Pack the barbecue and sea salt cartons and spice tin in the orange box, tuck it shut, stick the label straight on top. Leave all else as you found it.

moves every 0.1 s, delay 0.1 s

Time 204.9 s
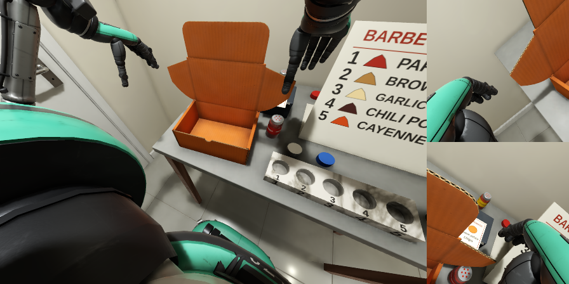C553 R547546330501600500554499584096t515488623i521606624m504606625r487607622l472604602e595511250 L444551357500600499446500416096t515512623i521394624m504394625r487393622l472396602e393557286 E533546

hold
E492499
R500500500 E471496
L500500500 E440491
E407486
E378482
E357479
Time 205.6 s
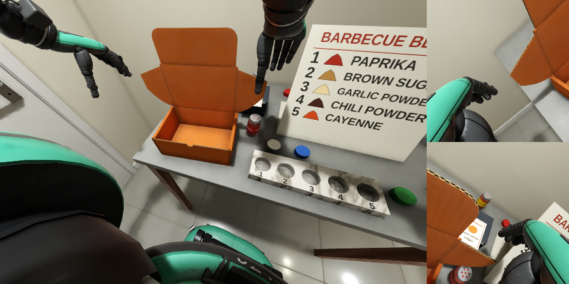C553 R532546335501600500542499591096t515488623i521606624m504606625r487607622l472604602e591511263 L427551347500600499458500409096t515512623i521394624m504394625r487393622l472396602e386558270 E524545

E346478
E346478
E357480
E380483
E411487
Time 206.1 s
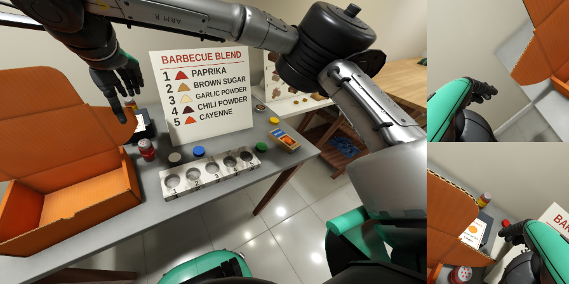C546 R445548321501600501462499592096t515488623i521606624m504606625r487607622l472604602e538513315 L364553252501600500538500408096t515512623i521394624m504394625r487393622l472396602e393560170 E477538

E446492
hold
hold
hold
hold
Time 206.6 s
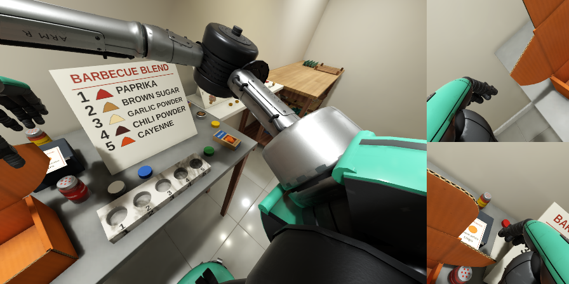C542 R419550298500600501435499576096t515488623i521606624m504606625r487607622l472604602e509515321 L364555207501600500565500424096t515512623i521394624m504394625r487393622l472396602e416561139 E459536

hold
hold
R502499502t500502501i500498501m500497500r500497500l500498501 L494501499501504501500t500498501i500502501m500503500r500503500l500502501
R504499503t500508501i500492501m500492500r500492500l500494503 L487503497502508502500t500492501i500508501m500508500r500508500l500506503
R506500505t500511501i500489501m500488500r500488500l500492504 L484504496503509502500t500489501i500511501m500512500r500512500l500508504
R507500506t500507500i500495500m500495500r500495500 L484503496503509502500t500493500i500506500m500505500r500505500
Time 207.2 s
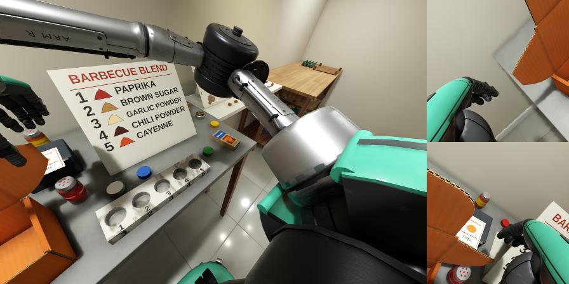C542 R419549299500600501435499576091t515494624i521599626m504601625r488601622l472600604e510515321 L360556206499600502559502420091t515506624i521401626m504399625r488399622l472400604e416561138 E459535

R509500508t500505500i500496500m500495500r500495500l501496502 L485503497503508502500t500495500i500504500m500505500r500505500l500504502
R511499508t500505501m500498500 L486503497503508502500t500495501m500502500
R512499510t500513501i500493501m500495500 L486503497503508502500t500488501i500507501m500505500
R512499510t500502500i500499500m500499500 L486503497503508502500t500498500i500501500m500501500
R511500510t500506500i500497500m500498500 L486504497503509501500t500494500i500503500m500502500
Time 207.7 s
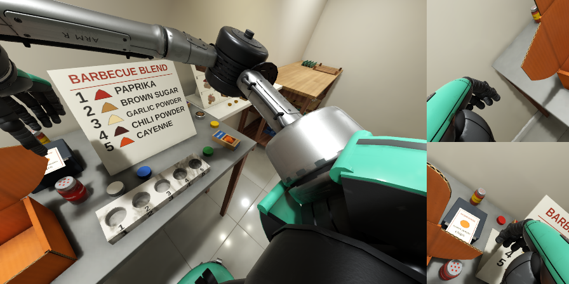C542 R425549303500600501435499576070t515507625i521591626m504593625r488594622l473595607e515515325 L352558205497600508546508412070t515494625i521409626m504407625r488406622l472405607e416562139 E459535

R511500510t500494499i500502499m500501500 L485504497503509501500t500506499i500498499m500499500
R510500509 L485503496503508502500
R509500508 L485503496503508502500
R508499506 L485503497503508501500i500499500
R506499505 L485504497503508501500
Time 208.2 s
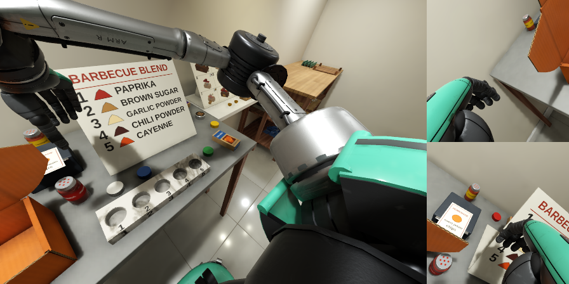C542 R430550308500600501435500576076t515502624i521593625m504593625r488594622l473595607e521516328 L344560203496599514532514406076t515499624i521408625m504407625r488406622l472405607e413560141 E459535

R505500504 L485503497503508501500
R504500503 L485503496503508501500
L485503496503509501500
L485504497503509501500
L485504497503508501500
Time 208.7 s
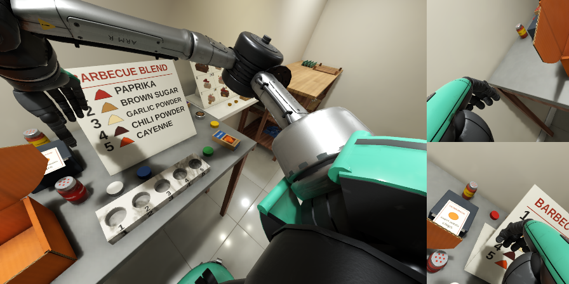C542 R432549309500600501435500576076t515502624i521593625m504593625r488594622l473595607e524517329 L336562202498598520516520403077t515499624i521407625m504407625r488406622l472405607e409554143 E459535

L485504497503508500500
L486503497503509500500
L486502497503508501500
L491501498
L496500499
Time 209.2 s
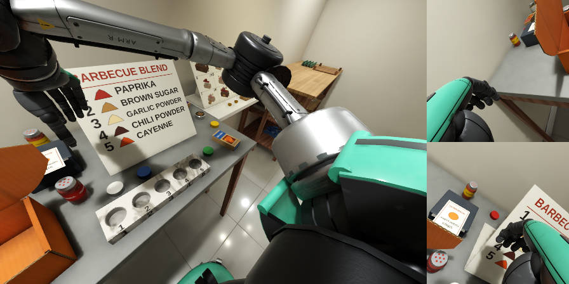C542 R432549309500600501435500576076t515502624i521593625m504593625r488594622l473595607e524517329 L329564201501597525502525403077t515499624i521407625m504407625r488406622l472405607e404543145 E459535

hold
L500500499500500500500
hold
hold
R502495508499502499500
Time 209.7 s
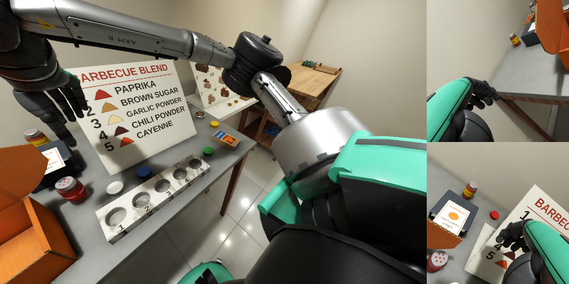C542 R432549309500600501435500576076t515502624i521593625m504593625r488594622l473595607e524517329 L328564200500597525502525403077t515499624i521407625m504407625r488406622l472405607e403541146 E459535

R504490516498504499500
R505487520498505499500 L501499501
R504488519498505498500
R504488518498505498500
R504488517498505498500
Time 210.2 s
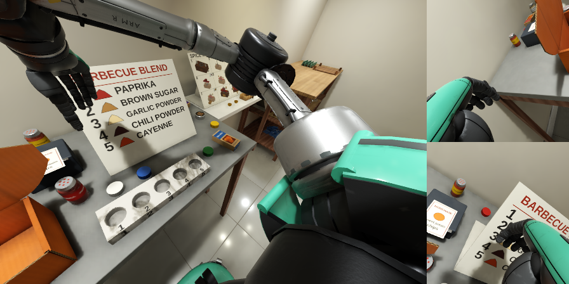C542 R434544317503600497440504580077t515502624i521593625m504593625r488594622l473595607e526515329 L329564201500597525502525403077t515499624i521407625m504407625r488406622l472405607e403541146 E459535

R504488518498505499500
R504489518498505499500
R504489518498505498500
R504488518498504498500
R504488518498504499500
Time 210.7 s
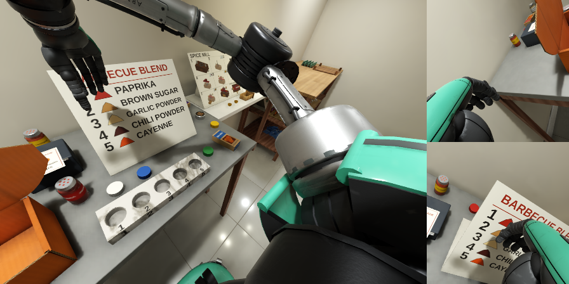C542 R436538327505600493448509585077t515502624i521593625m504593625r488594622l473595607e527513328 L329564201500597525502525403077t515499624i521407625m504407625r488406622l472405607e403541146 E459535

R504489518498505499500
R504488518498505499500
R504488518498505499500
R505488518498505498500
R504489518498505498500
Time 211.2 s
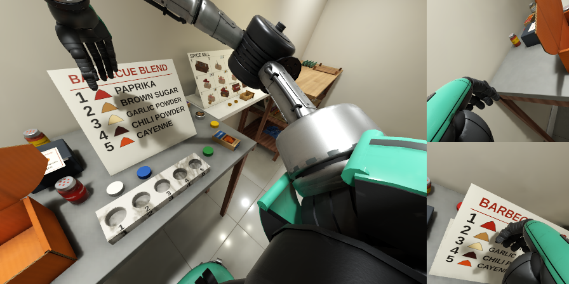C542 R438532336506599488456513589077t515502624i521593625m504593625r488594622l473595607e527511328 L329564201500597525502525403077t515499624i521407625m504407625r488406622l472405607e403541146 E459535

R504489518498505499500
R504488518498505499500
R504488518498505499500
R504489518498505499500
R504489518498504499500
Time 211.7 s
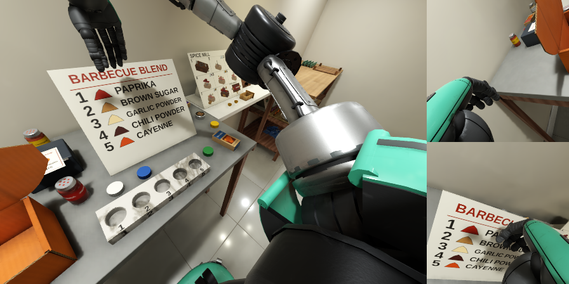C542 R440527345507598484464518592077t515502624i521593625m504593625r488594622l473595607e525509326 L329564201500597525502525403077t515499624i521407625m504407625r488406622l472405607e403541146 E459535

R504489518498504499500
R504489517498505499500
R504489517498505500500
R504488518498505500500
R504488518498505499500
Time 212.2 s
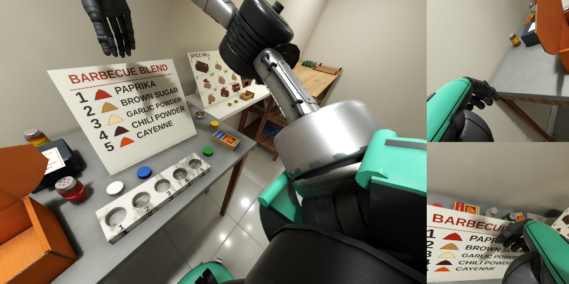C542 R443520355506597478473523594077t515502624i521593625m504593625r488594622l473595607e521506324 L329564201500597525502525403077t515499624i521407625m504407625r488406622l472405607e403541146 E459535

R504489518497505499500
R503490516498504499500
R502494510499502500500
R501497504
hold
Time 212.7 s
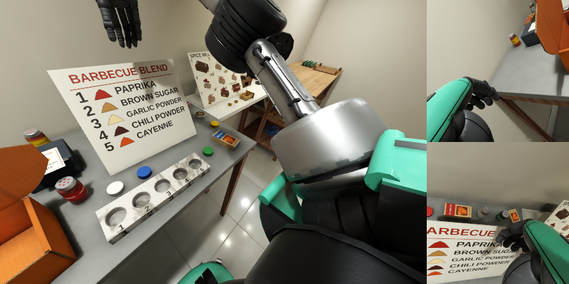C542 R445515362506596474479526594077t515502624i521593625m504593625r488594622l473595607e515502319 L329564201500597525502525403077t515499624i521407625m504407625r488406622l472405607e404541146 E459535

hold
R508505503501499499500
R517511508503497499500
R528519514504494498500
R536524518505491498500 L501499500
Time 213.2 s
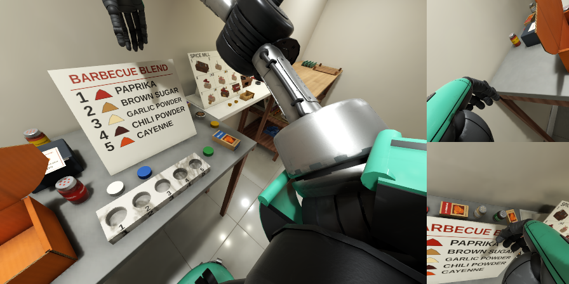C542 R448518364507597477478524594077t515501624i521593625m504593625r488594622l473595607e520504322 L329564201501597525502525403077t515499624i521407625m504407625r488406622l472405607e404541146 E459535

R542530520506490498500
R545533521507490498500
R545535521507490497500
R544536520506490497500
R543537520506490498500
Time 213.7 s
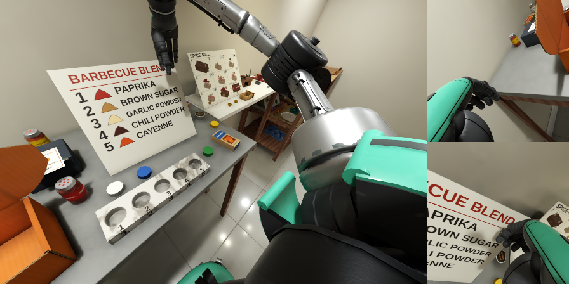C542 R471536376516598491461514591077t515501624i521593625m504593625r488594622l473595607e546515332 L329564200501597525502525403077t515499624i521407625m504407625r488406622l472405607e403541146 E459535

R542538520506490498500
R540541521506490499500
R537543522506490499500
R533546523506491499500
R528546524506492499500
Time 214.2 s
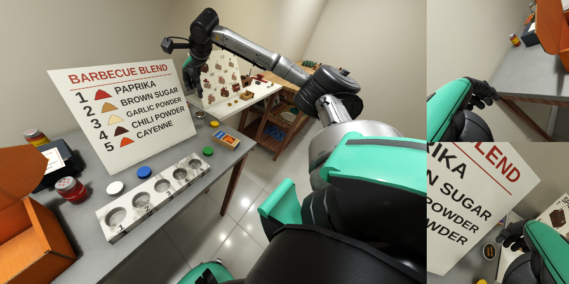C542 R492558387519598505445506583077t515501624i521593625m504593625r488594622l473595607e570527330 L329564200500597525502525403077t515499624i521407625m504407625r488406622l472405607e403541146 E459535

R523543523505493500500
R519537520504493500500
R514528514503495500500
R509518509502497500500
R505508505502499500500
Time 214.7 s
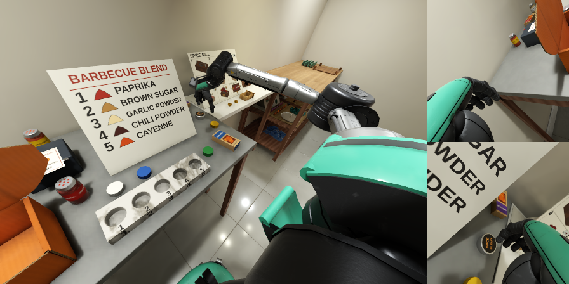C542 R503577397519597515435501576077t515501624i521593625m504593625r488594622l473595607e581533326 L329564200500597525502525403077t515499624i521407625m504407625r488406622l472405607e403541146 E459535

hold
R500500500
hold
B500499501
B500493505
B499482513
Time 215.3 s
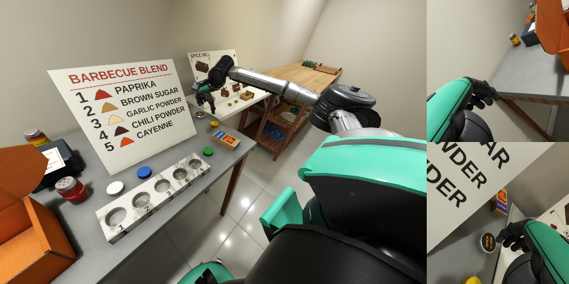C542 R504578398519597516435500576077t515501624i521593625m504593625r488594622l473595607e582534325 L329564200501597525502525403077t515499624i521407625m504407625r488406622l472405607e403541146 E459535

B499468523
B499458531
B499450536
B499447538
B500448538
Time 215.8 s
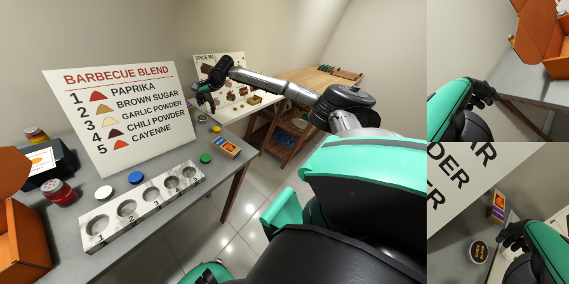C542 R504578398519597516435500576077t515501624i521593625m504593625r488594622l473595607e581534325 L329564200500597525502525403077t515499624i521407625m504407625r488406622l472405607e403541146 E459535

B500454535
B499462528
B499473520
B500487510
hold
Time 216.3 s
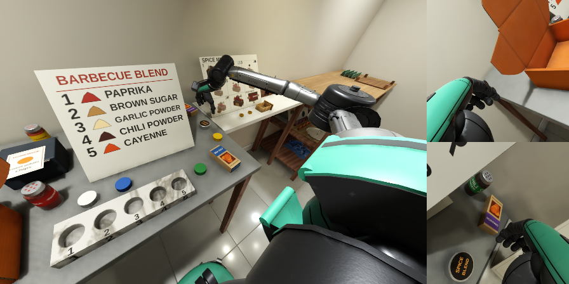C542 R503579398519597516435500576077t515501624i521593625m504593625r488594622l473595607e581534324 L328563200500597525502525403077t515499624i521407625m504407625r488406622l472405607e402541145 E459536

hold
hold
hold
hold
hold
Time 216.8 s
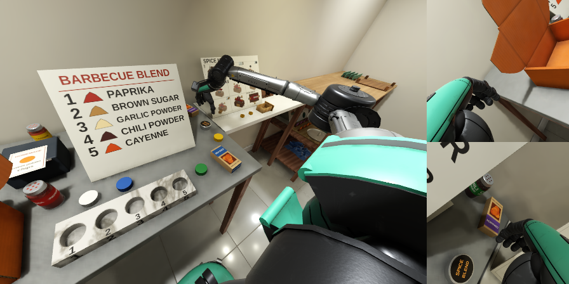C542 R504578398519597516435500576077t515501624i521593625m504593625r488594622l473595607e581534325 L329564200500597525502525403077t515499624i521407625m504407625r488406622l472405607e403541146 E459535

hold
hold
hold
hold
R501509500t500502500i500498500r500497500l500498501
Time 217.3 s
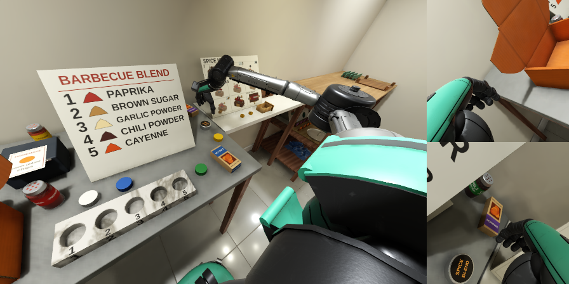C542 R504578398519597516435500576077t515501624i521593625m504593625r488594622l473595607e582534325 L329564200500597525502525403077t515499624i521407625m504407625r488406622l472405607e404541146 E459535

R500520499t500507501i500496501m500499500
R499529498t500502500i500498500m500498500r500498500
R499533498m500497500
R500533498
R500531500
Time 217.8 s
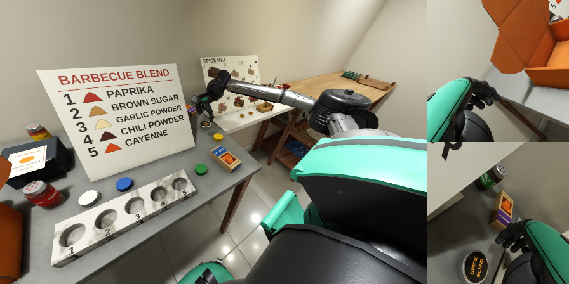C542 R504589398519597516435500576071t515505624i521590625m504592625r488591622l473593608e582536325 L329564200500597525502525403077t515499624i521407625m504407625r488406622l472405607e403541146 E459535

R500525500
R500519500
R501509500
hold
hold
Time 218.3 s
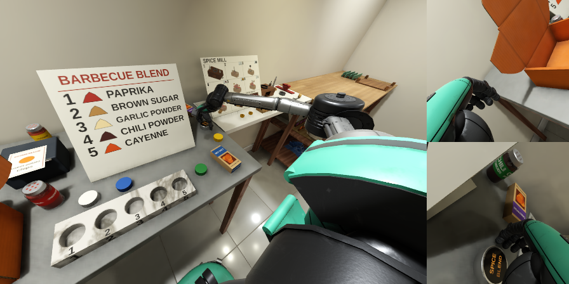C542 R504601398519597516435500576072t515504624i521590625m504590625r488591622l473593608e581538325 L329564200500597525502525403077t515499624i521407625m504407625r488406622l472405607e403541146 E459535

R500500500
R500500500t500504500i500496500m500497500r500497500l500498501
Rt500509500i500490500m500492500r500492500l500492501
Rt500513500i500487500m500488500r500488500l500488501
Rt500512500i500487500m500488500r500488500l500488500
Rt500511500i500489500m500488500r500488500l500489500
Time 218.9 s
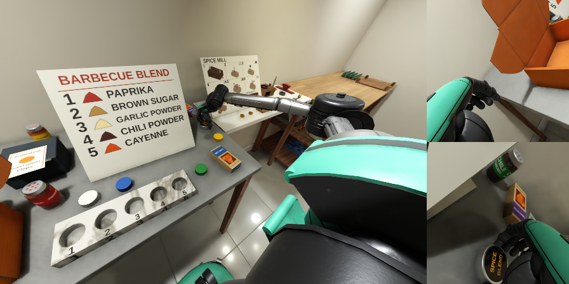C542 R504601398519597516435500576052t515513624i521580625m504581625r488581622l473582609e581539325 L329564200500597525502525403077t515499624i521407625m504407625r488406622l472405607e403541146 E459535

Rt500502500i500498500m500502500r500496500l500497500
Rt501510499i500496499m500503499
Rt502517498i499493499m500501499
R500498500i499491499m500498499
R500488500t501517497i499487498m500494499r500498500l500498500
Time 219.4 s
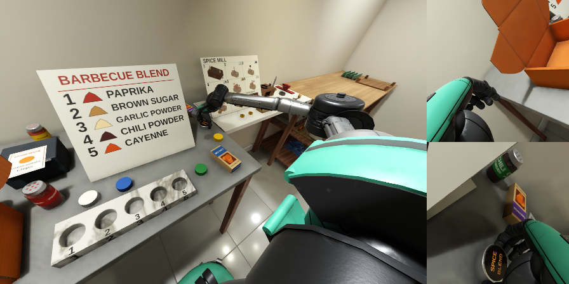C542 R504601398519597516435500576049t515515624i521580625m504579625r488575622l473577609e581539325 L329564200500597525502525403077t515499624i521407625m504407625r488406622l472405607e403541146 E459535

R500477500i500486498r500497500l500497500
R500469499
R500466499
R500471497
R500478493500500501500
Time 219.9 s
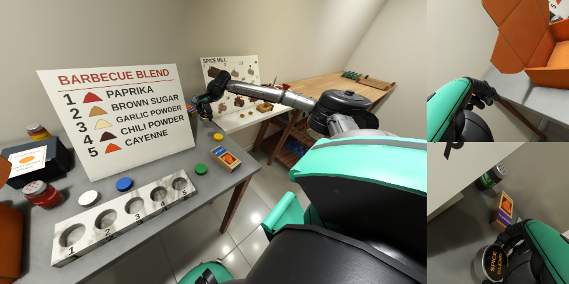C542 R504589397519597516435500576048t515516624i521580625m504578625r488572622l473574609e582536325 L329564200500597525502525403077t515499624i521407625m504407625r488406622l472405607e403541146 E459535

R500480481
R500477469501500501500
R499473457501500501500
R499473451
R497478455
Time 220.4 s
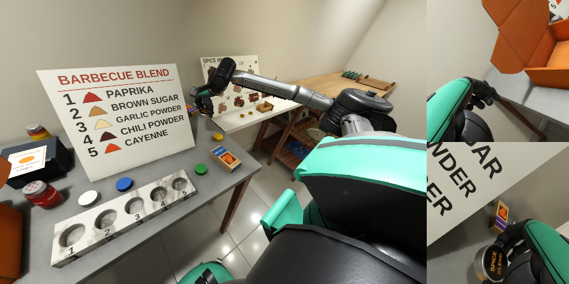C542 R503576383517597517435498576048t515516624i522580625m504578625r488572622l473574609e588534321 L329564200500597525502525403077t515499624i521407625m504407625r488406622l472405607e403541146 E459535

R494484465
R490489474
R486493479
R478497478499500499500
R472500475499500498500e477495515
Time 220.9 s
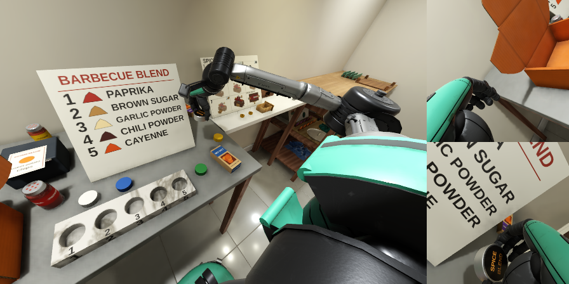C542 R498569367517597517435498576048t515516624i522580625m504578625r488572622l473574609e589533320 L329564200500597525502525403077t515499624i521407625m504407625r488406622l472405607e403541146 E459535

R474501477
R482501483
R491502491
R497500497499500500500t502517497
hold
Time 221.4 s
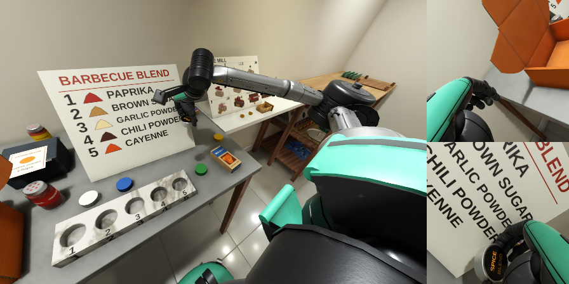C542 R488570358519597516435500576048t515516624i522580625m504578625r488572622l473574609e580532326 L329564201500597525502525403077t515499624i521407625m504407625r488406622l472405607e403541146 E459535

hold
hold
B499503500
B497509500
B494516500
B492522500
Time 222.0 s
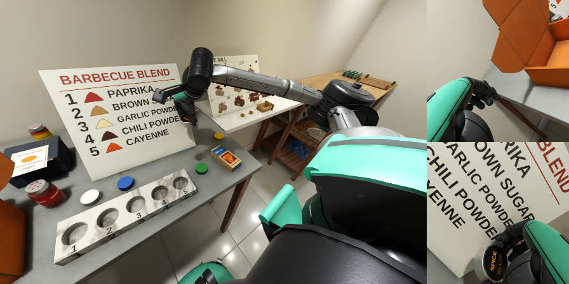C542 R488570358518597515435501576048t515516624i522580625m504578625r488572622l473574609e580532325 L328564200500597525502525403077t515499624i521407625m504407625r488406622l472405607e403541145 E459536

B490528500
B488534500
B486539501
B485543501
B484545500
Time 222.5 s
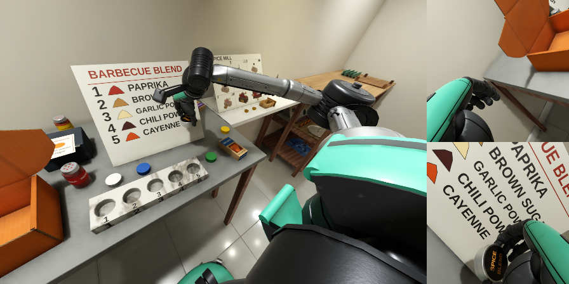C542 R488570358519597515435501576048t515516624i522580625m504578625r488572622l473574609e581532328 L328564200500597525502525403077t515499624i521407625m504407625r488406622l472405607e404541147 E459535

B483548500
R500500500 B482549500
B482550500
B482549500
B483547501
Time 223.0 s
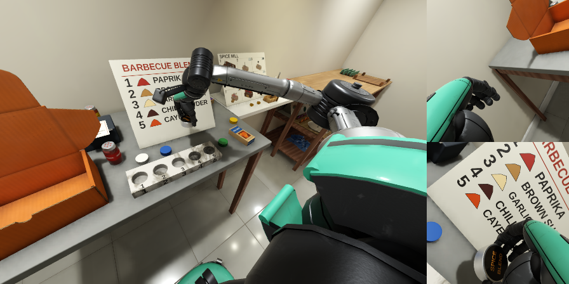C542 R488570358519597515435500576048t515516624i522580625m504578625r488572622l473574609e581532328 L328564201500597525502525403077t515499624i521407625m504407625r488406622l472405607e405541148 E459535

B484544501
B486541500
B487537500
B488532500
B490527501
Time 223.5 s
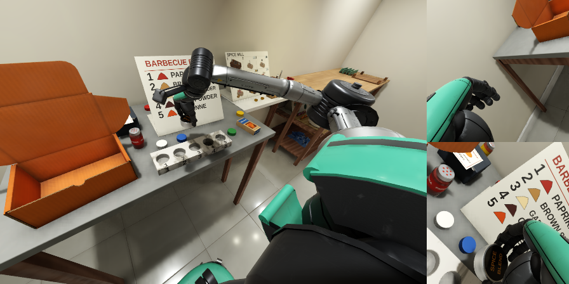C542 R488570358519597516435500576048t515516624i522580625m504578625r488572622l473574609e580532326 L329564201501597525502525403077t515499624i521407625m504407625r488406622l472405607e404541146 E459535

B493520500
R501500502500500500500 B495513500
B498507500
R502501502
hold
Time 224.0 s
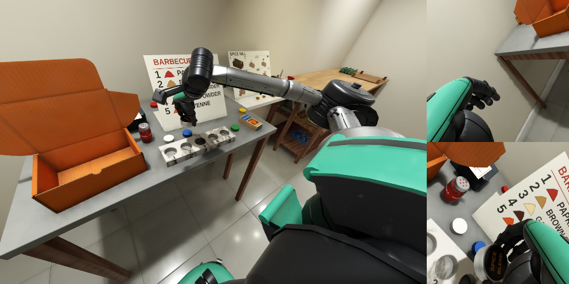C541 R488570358519597516435500576048t515516624i522580625m504578625r488572622l473574609e580532326 L329564201501597526502526403077t515499624i521407625m504407625r488406622l472405607e404541146 E459535

hold
hold
hold
hold
hold
hold
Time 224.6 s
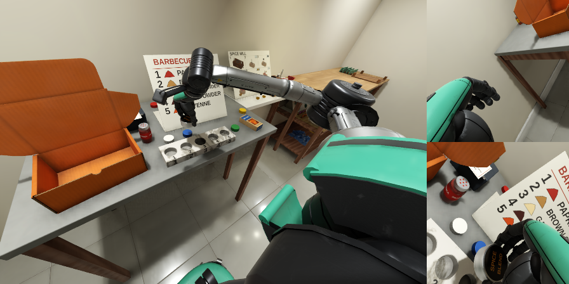C542 R488570358519597516435500576048t515516624i522580625m504578625r488572622l473574609e580532326 L329564201500597525502525403077t515499624i521407625m504407625r488406622l472405607e403541146 E459535

E512500
E537500
Rt503517497i498486498 E572500
E605500
E626500
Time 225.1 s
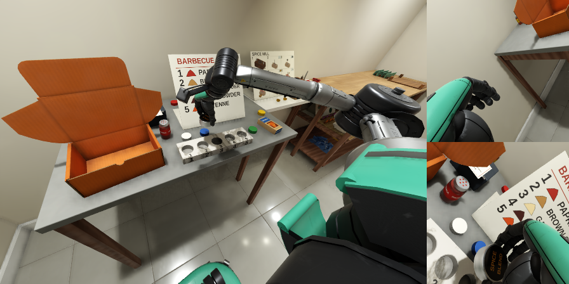C542 R511570359521597512449500586048t516516624i521580625m504578625r488572622l473574609e596532311 L327564231505597525485525404077t515499624i521407625m504407625r488406622l472405607e391541164 E469535

E632500
Rt500517497m501496500 E620500
E593500
E557500
hold
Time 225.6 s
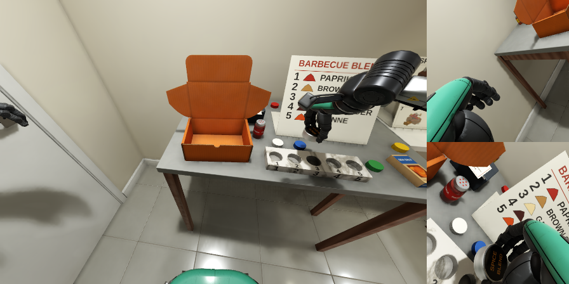C544 R581569333524597499504500600048t516516624i520580625m504578625r488572622l473574609e627531247 L357564326518597518436525428077t515499624i521407625m504407625r488406622l472405607e375541235 E502535

hold
hold
hold
Rt499517497i500486498
hold
R498500501
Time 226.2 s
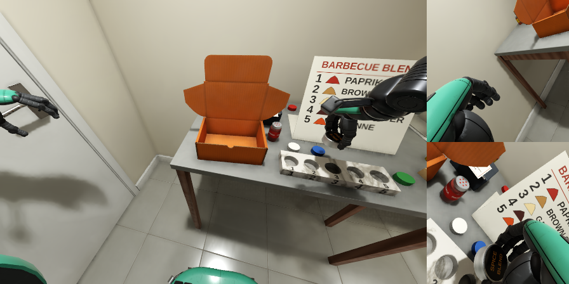C544 R591569325524597496513500599048t516516624i520580625m504578626r488572622l473574609e628532235 L367564339519597517429525434077t515499624i521407625m504407625r488406622l472405607e376541247 E507535

R489500503
R479500506
R476499507
R476500507
R477500507
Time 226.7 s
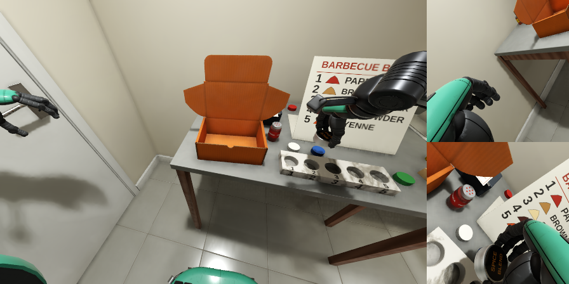C544 R584570327524597496513501599048t514516624i521580625m504578626r488572622l473574609e626531241 L367564339519597517429525434077t515499624i521407625m504407625r488406622l472405607e376541247 E507535

R477500507
R477500507
R477500507t502517497
R477500507
R476500507
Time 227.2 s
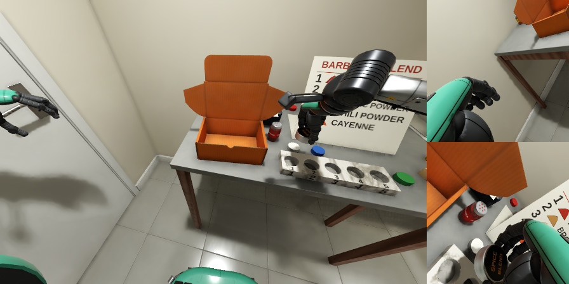C544 R573570331524597496513501599048t514516624i521580625m504578626r488572622l473574609e621531252 L367564339519597517429525434077t515499624i521407625m504407625r488406622l472405607e376541247 E507535

R477500507
R477500507
R476500507
R476500507
R476499507
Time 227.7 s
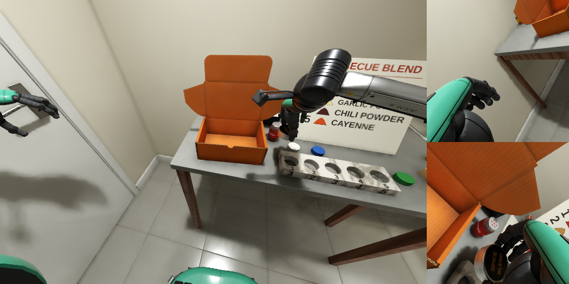C544 R561570335525597496513501599048t515516624i521580625m504578626r488572622l473574609e614531263 L367564339519597517429525434077t515499624i521407625m504407625r488406622l472405607e376541247 E507535

R477499507
R477500507
R478500506
R478500506
R478500507
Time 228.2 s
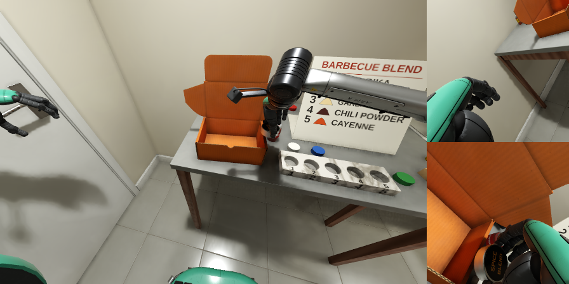C544 R547570339525597496513500599048t515516624i521580625m504578626r488572622l473574609e606530272 L367564339519597517429525434077t515499624i521407625m504407625r488406622l472405607e376541247 E507535

R477500507
R477500507
R477500506
R477500506
R477500507
